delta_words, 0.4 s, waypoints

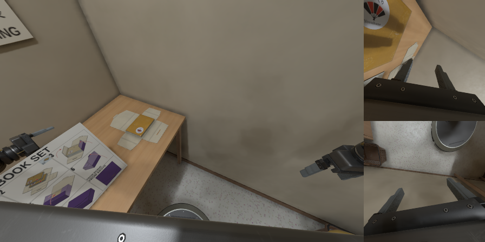R 466 413 128, 0 100 0, -100 0 7, 110. L -638 504 349, 44 26 86, -17 -92 36, 58. Camera 1461, 0 75 66, 100 0 0

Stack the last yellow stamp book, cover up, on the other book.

R right 0 L left 46 down 20 near 77 tipnear 6 cw 3 tipleft 16
